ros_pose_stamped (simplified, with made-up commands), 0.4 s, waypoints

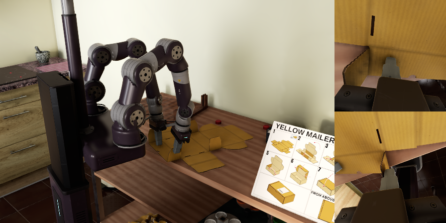R 330 -88 64, -7 26 -96, -12 -96 -25, 0. L 353 115 15, -1 -13 -99, -9 -99 13, 0. Base. Camera -476 -1386 845, 47 80 -36, 85 -52 -3
right_pose: {position: {x: 0.3298, y: -0.0876, z: 0.0638}, orientation: {x: -0.989, y: 0.054, z: 0.045, w: 0.129}}
right_gripper: {position: 0.0000}
left_pose: {position: {x: 0.3528, y: 0.1153, z: 0.0149}, orientation: {x: 0.997, y: -0.047, z: -0.001, w: 0.065}}
left_gripper: {position: 0.0000}
base: {forward: 0.0000, left: 0.0000, turn_left: 0.000}

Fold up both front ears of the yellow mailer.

right_pose: {position: {x: 0.3352, y: -0.0379, z: 0.0444}, orientation: {x: -0.994, y: 0.053, z: 0.033, w: 0.092}}
right_gripper: {position: 0.0001}
left_pose: {position: {x: 0.3526, y: 0.1150, z: 0.0090}, orientation: {x: 0.997, y: -0.047, z: -0.003, w: 0.067}}
base: {forward: 0.0002, left: -0.0001, turn_left: 0.000}
